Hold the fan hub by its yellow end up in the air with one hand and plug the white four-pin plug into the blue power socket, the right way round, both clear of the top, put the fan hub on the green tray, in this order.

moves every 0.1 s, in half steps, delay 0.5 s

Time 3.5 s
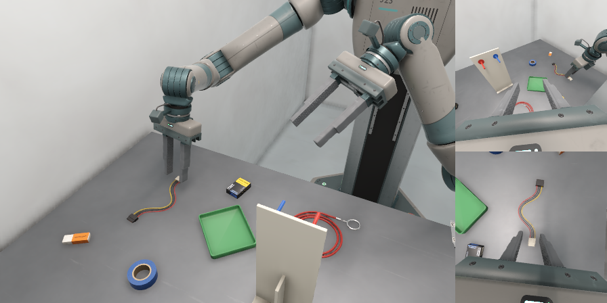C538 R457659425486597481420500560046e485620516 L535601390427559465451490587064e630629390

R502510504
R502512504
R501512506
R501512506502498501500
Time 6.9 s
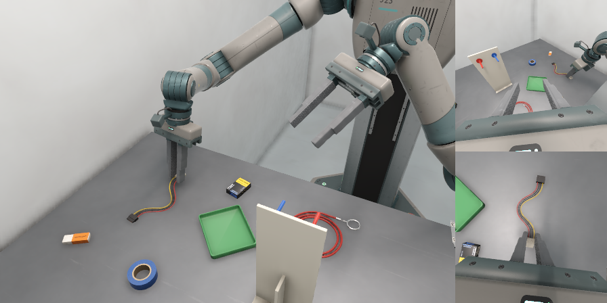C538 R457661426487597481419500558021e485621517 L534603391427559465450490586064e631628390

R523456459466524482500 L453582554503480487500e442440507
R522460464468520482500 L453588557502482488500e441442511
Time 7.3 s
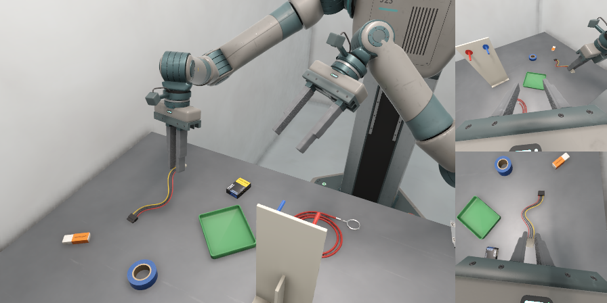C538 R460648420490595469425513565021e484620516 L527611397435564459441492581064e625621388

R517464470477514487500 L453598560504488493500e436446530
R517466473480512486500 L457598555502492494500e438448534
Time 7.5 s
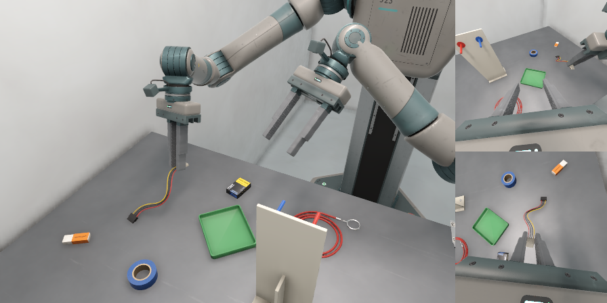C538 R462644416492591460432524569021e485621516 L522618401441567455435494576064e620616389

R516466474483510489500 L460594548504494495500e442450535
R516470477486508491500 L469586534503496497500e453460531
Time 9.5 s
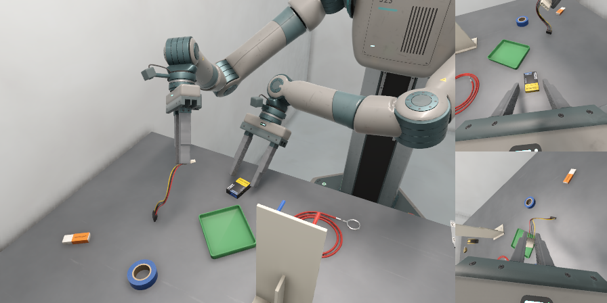C538 R468630403498576434454558568021e490628513 L503661420456574449424500565064e598601401

L503498500500500500460
L503498500500500500460
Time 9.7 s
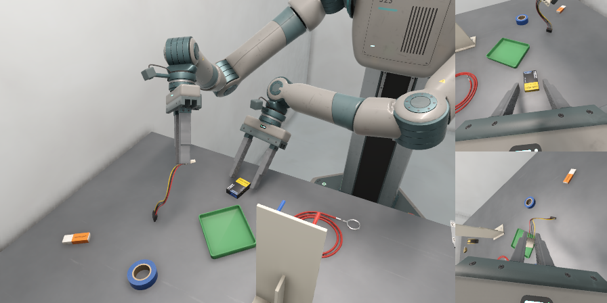C538 R468630403498576434454558568021e490628513 L503663420456574448424500565064e598602401

L503498500500500500460
L503498500500500500490
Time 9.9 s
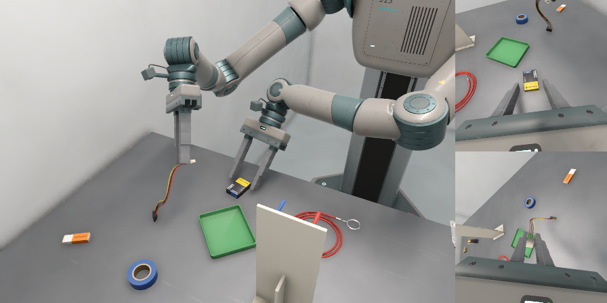C538 R468630403498576434454558567021e490628513 L503664420456574448424500565064e598602401

L503498500500500500490
L503498500500500500490
hold
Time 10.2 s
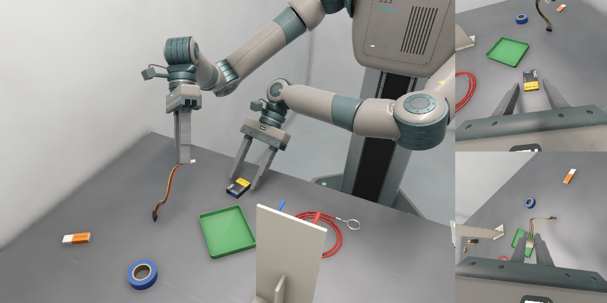C538 R468630403498576434454558567021e490628513 L503664420456574448424500565058e598602401

hold
hold
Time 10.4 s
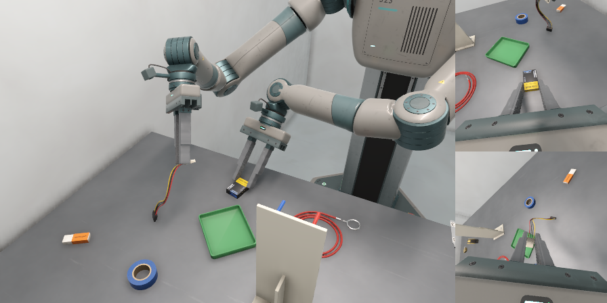C538 R468630403498576434454558567021e490628513 L503664420456574449424500565039e598602401

hold
R504494498 L503478500
R505490497 L501458498
R508480491 L498426490494504498500
R510470485500502500500 L494408476488510495500
R513460477 L488398461476518491500
R515452473501504498500 L485398452467524486500
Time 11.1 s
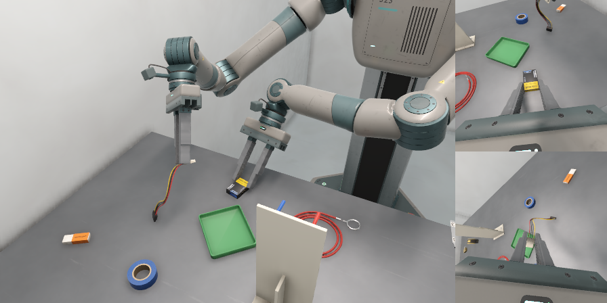C538 R468630403498576434454558567021e490628513 L503664420456574449424500565039e598602401

R516450472 L485400449458526481500
R516450472501504498500 L489400454455528479500
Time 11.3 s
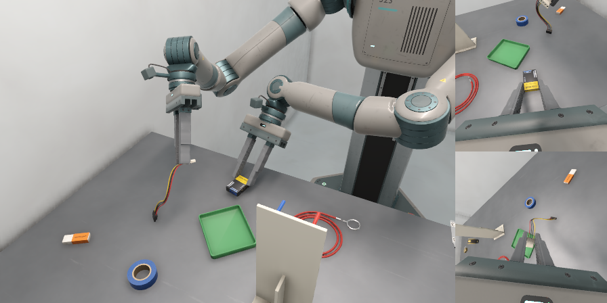C538 R468629403498575434454558567021e490628513 L503660420456574449424500565039e598601401

R515450473501504498500 L491398461455528476500
R516450472501504498500 L493392471458528476500
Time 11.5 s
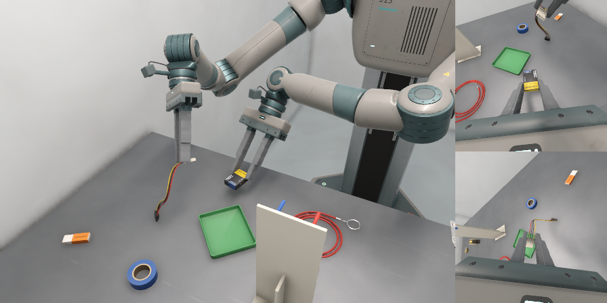C538 R469627402498576435454558568021e490627511 L502652418456572447426504567039e597596400

R519448471501504498500e499478470 L495390475461524478500e491400505
R522450474e504472451 L498390477467520480500
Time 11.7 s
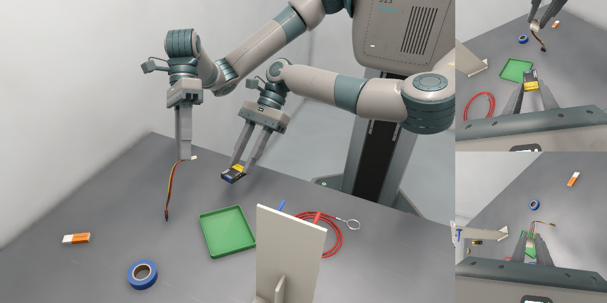C538 R470623399498576435455558568021e490625508 L501644414454569443432514572039e597590398

R531458484 L498406480473514485500
R541468495501502498500 L498426483483508489500
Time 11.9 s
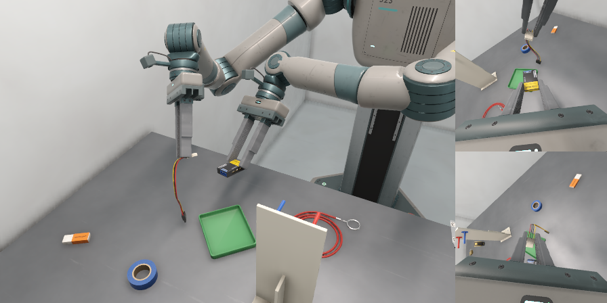C538 R471619397498576435456558569021e489622505 L500636410454564438439528574039e595582397

R540482505 L500456490489504494500
R534490510 L502476494
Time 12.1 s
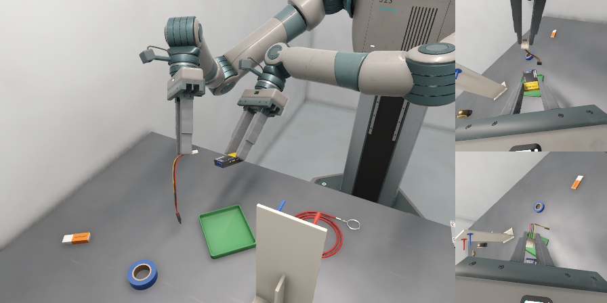C538 R472615394497576436458558570021e489620501 L499627407453559435448541575039e594574397

R522496508
L503496500
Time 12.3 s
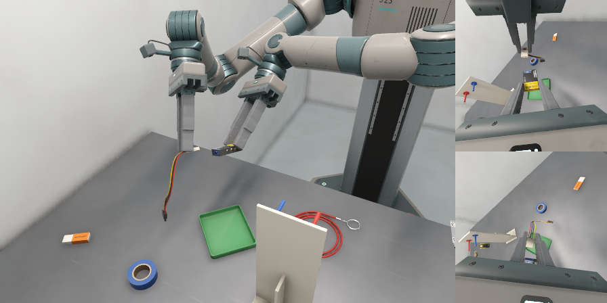C538 R474611392497576436458558570021e489617498 L498618405452555432455551573039e594565397

hold
R504498501
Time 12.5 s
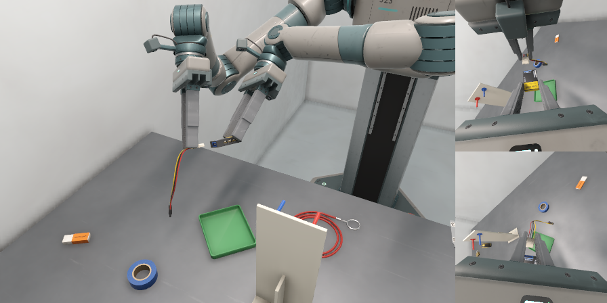C538 R477609392497577436459557571021e489616495 L498612404452553430458556571039e594559398

hold
hold
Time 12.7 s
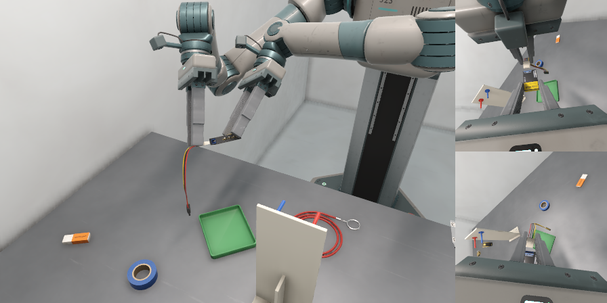C538 R479608392497577436459557571021e490616494 L498610403453553430459557571039e594557398

hold
hold
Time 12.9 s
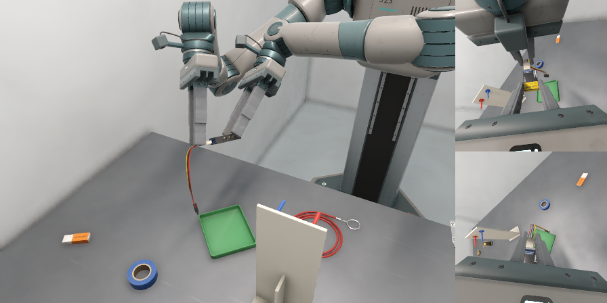C538 R480608393497577436459557571021e490617494 L498610403453553430459558571039e594557398

hold
hold
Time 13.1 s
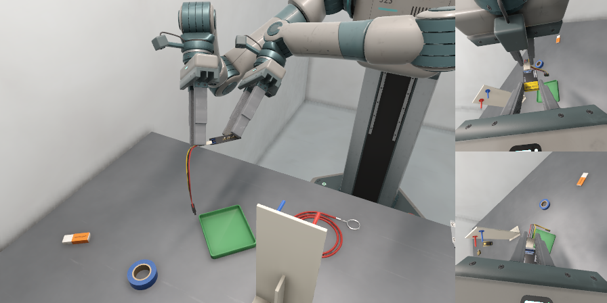C538 R480608393497577436459557571021e490617494 L498610403453553430459557571039e594557398

hold
hold
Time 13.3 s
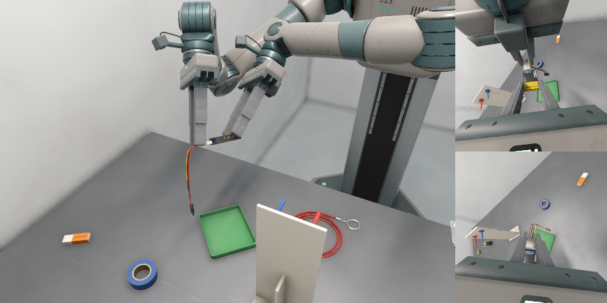C538 R480608393497577436459558571021e490617494 L498610403453553430459557571039e594557398

hold
hold
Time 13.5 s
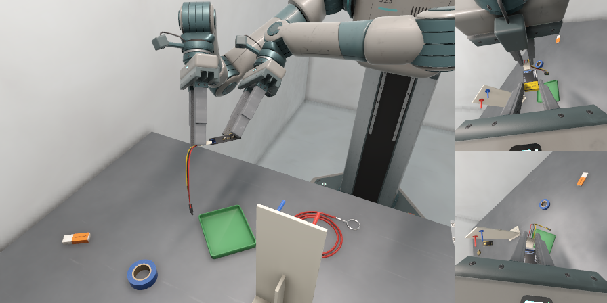C538 R480608393497577436459558571021e490617494 L498610403453553430459557571039e594557398

hold
hold
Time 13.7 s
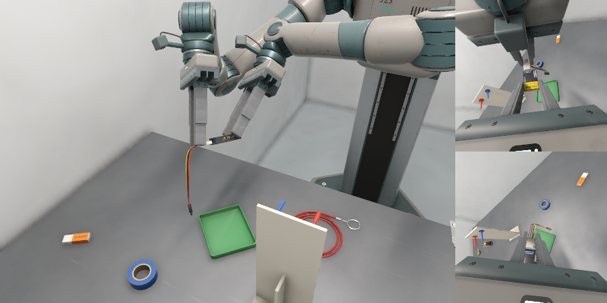C538 R480608393497577436459557571021e490617494 L498610403453553430459557571039e594557398

hold
R506496502
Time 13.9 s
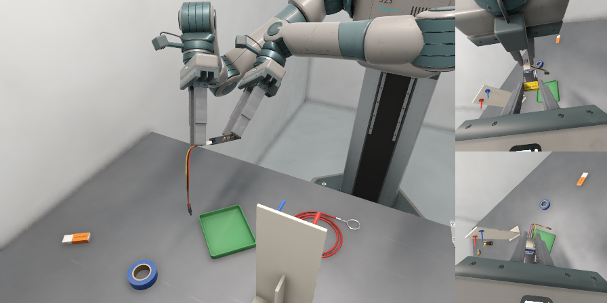C538 R480608393497577436459557571021e490617494 L498610403453553430459557571039e594557398

R510496503500498503500
R513498506
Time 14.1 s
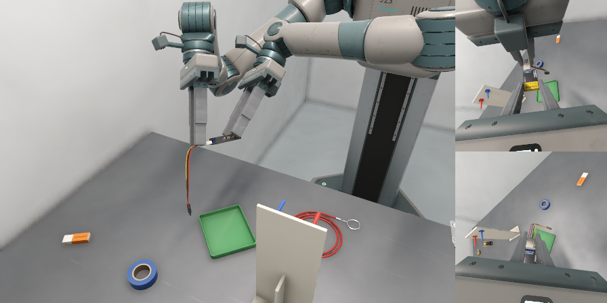C538 R480608393497577436459557571021e490617494 L498610403453553430459557571039e594557398

R515498504
R513498506
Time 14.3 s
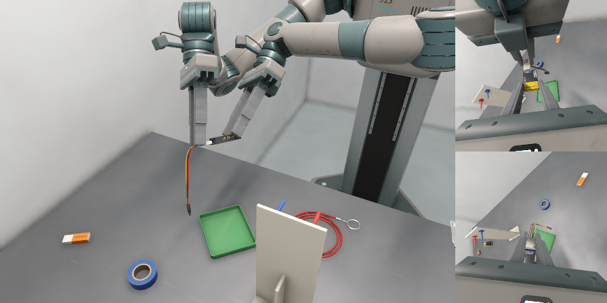C538 R480608393497577436459557571021e490617494 L498610403453553430459557571039e594557398

R513498506500498497500e492494509
R515500507e489490514
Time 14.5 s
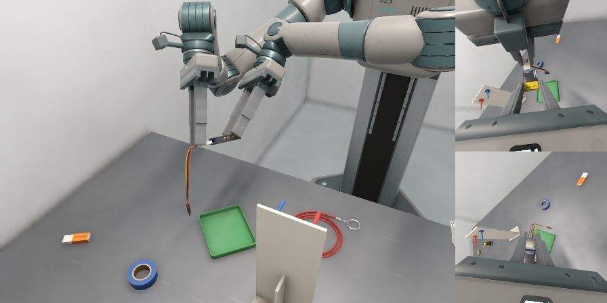C538 R480608393497577436459557571021e490617494 L498610403453553430459557571039e594557398

R516500508503498497500e486488517
R518500507503496497500e491492511
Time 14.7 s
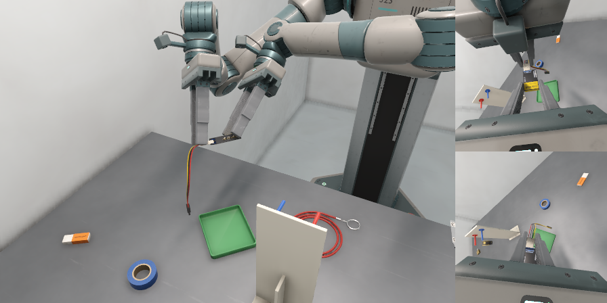C538 R481608393497577436458557571021e490617495 L498610403453553430459557571039e594557398

R521500507
hold
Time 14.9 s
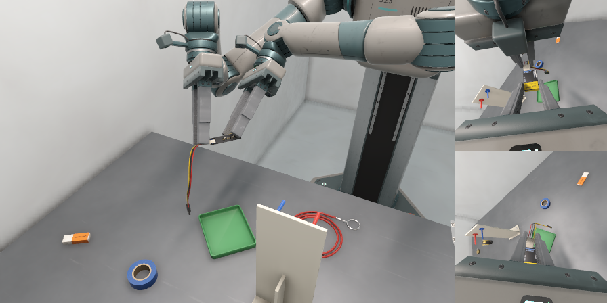C538 R482608393497577436458557571021e490617495 L498610403453553430459557571039e594557398

hold
hold
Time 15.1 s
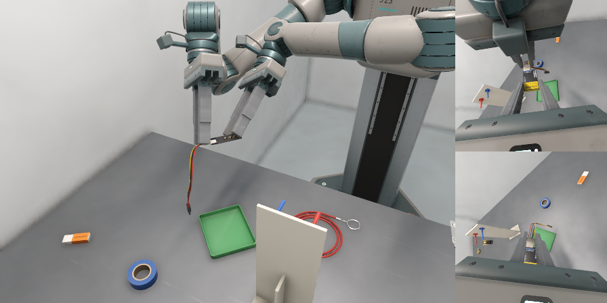C538 R482608394497577436459557571021e489617496 L498610404453553430459557571039e594557398

hold
hold
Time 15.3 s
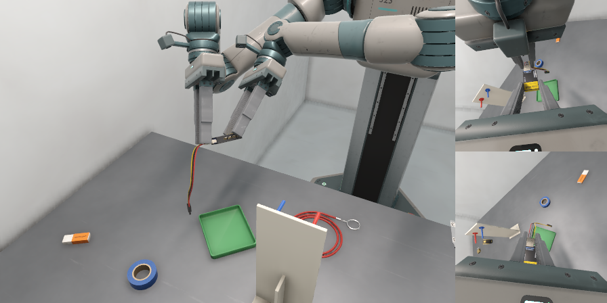C538 R483609394498577436459557571021e488616497 L498610404453553429459557571039e594557398

hold
R513498506
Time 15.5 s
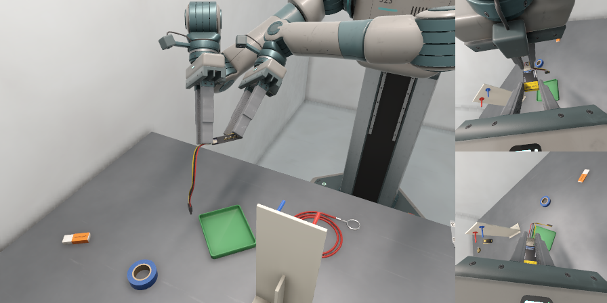C538 R484609394498577436458557571021e488616498 L499610404454553429459558571039e594557398

R518498507503496497500
R519500508504496495500
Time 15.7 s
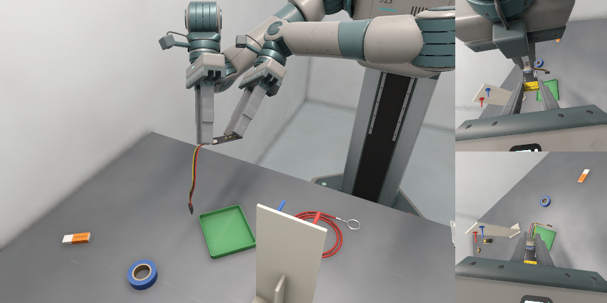C538 R484609394498577436458557571021e488616498 L499610404454553429459558571039e594557398

R522500508
R524500509502494494500
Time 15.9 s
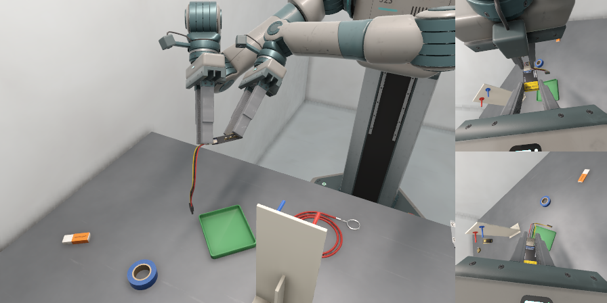C538 R484609394498577436458557571021e488616498 L499610404454553429459558571039e594557398

R525500508502494494500
R526500509504494493500
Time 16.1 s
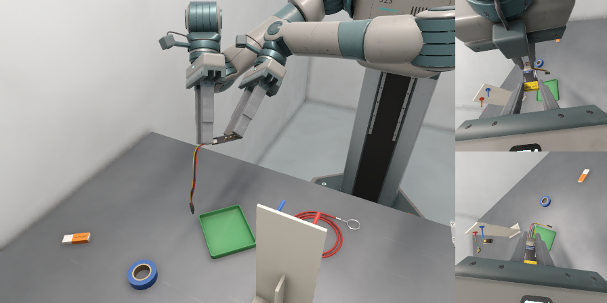C538 R484609394498577436458557571021e488616498 L499610404454553429459557571039e594557398

R528500510
R529500511
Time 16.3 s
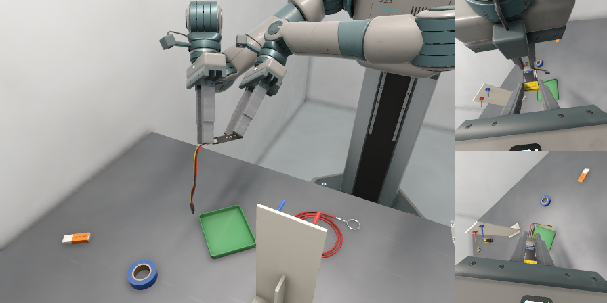C538 R484609395498577437459557571021e488616498 L499610404454553429459557571039e594557398

R528500510504494495500
R526500509
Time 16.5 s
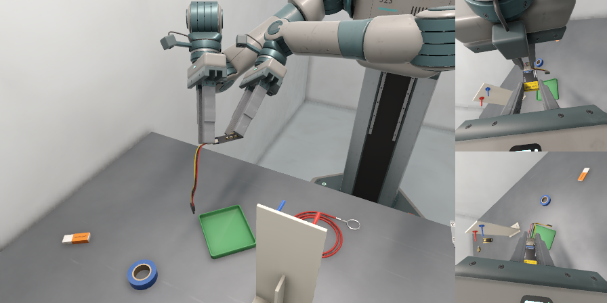C538 R485609395498577437459557571021e488616498 L499611404454554429459557571039e594557398

hold
hold
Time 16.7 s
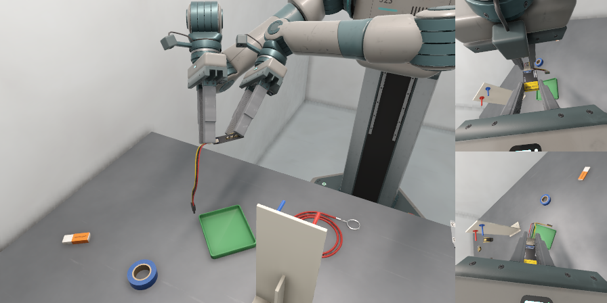C538 R485609395499577437459557571021e488616498 L499611404454554429459558571039e594557398

hold
hold
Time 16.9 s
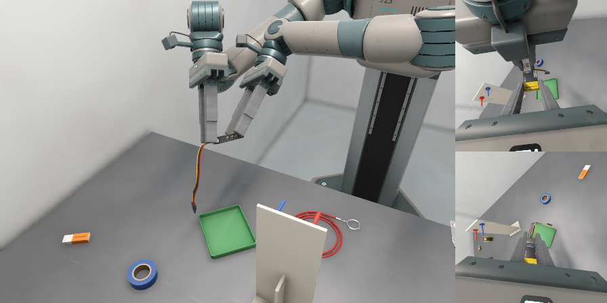C538 R486609396499578437459557571021e488616498 L499611404454554429459558571039e594557399

hold
hold
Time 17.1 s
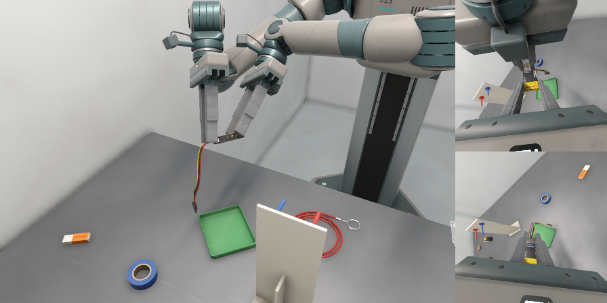C538 R486609396499578437459557571021e488616498 L500611405454554429459558571039e594557399

R516498503503496497500
R508496499501498498500
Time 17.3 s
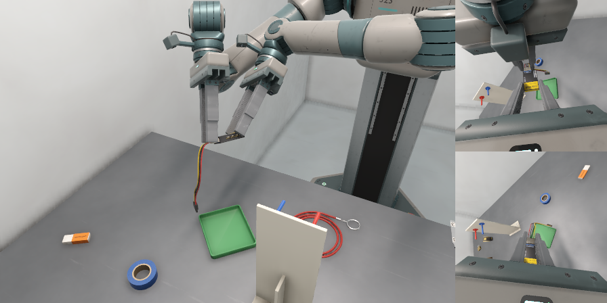C538 R486609396499578437459557571021e488616498 L500611405454554429459558571039e594557399

R501496496499500502500
R495496493497500503500
